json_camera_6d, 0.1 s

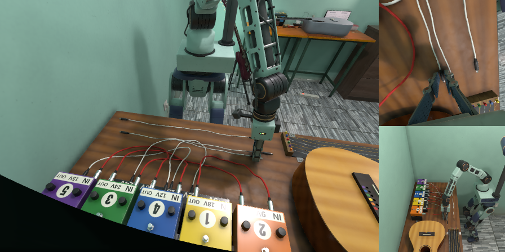R 248 105 655, 12 75 65, 25 -66 71, 17. Base. Camera 545, 1 -73 -69
{"arm": {"position": [0.248, 0.105, 0.655], "rotation": [-0.960, -0.076, 0.268, 0.250, -0.659, 0.709], "gripper": 0.017}, "base": [0.000, 0.000, 0.000]}

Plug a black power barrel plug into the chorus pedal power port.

{"arm": {"position": [0.248, 0.107, 0.657], "rotation": [-0.958, -0.082, 0.274, 0.259, -0.658, 0.707], "gripper": 0.000}, "base": [0.000, 0.000, 0.000]}
